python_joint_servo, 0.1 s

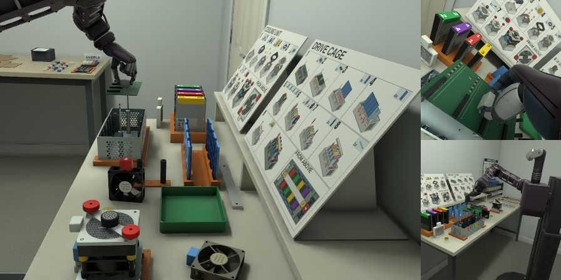R joints 115 10 -113 104 75 -81 116, 499 34 211, 0 -1 -100, 94 -35 0, 13, tips 13 21 104, 12 55 105, 5 38 53, -9 36 47, -19 36 43. Torso joints 650. Base. Camera 254 -1031 458, 43 83 -37, 90 -43 6
arm.servo_j([2.004, 0.170, -1.976, 1.817, 1.305, -1.412, 2.016])
arm.gripper.move(0.013)
arm.move_thumb(0.013, 0.021, 0.104)
arm.move_index(0.012, 0.055, 0.105)
arm.move_middle(0.005, 0.038, 0.053)
arm.move_ring(-0.009, 0.036, 0.047)
arm.move_little(-0.019, 0.036, 0.043)
torso.move(0.650)
base.move(0.000, 0.000, 0.000)

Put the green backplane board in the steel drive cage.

arm.servo_j([2.004, 0.177, -1.976, 1.823, 1.302, -1.410, 2.016])
arm.gripper.move(0.000)
arm.move_thumb(0.014, 0.043, 0.097)
arm.move_index(0.016, 0.035, 0.097)
arm.move_middle(0.005, 0.037, 0.053)
arm.move_ring(-0.009, 0.036, 0.046)
arm.move_little(-0.018, 0.035, 0.043)
base.move(-0.001, 0.009, 0.012)
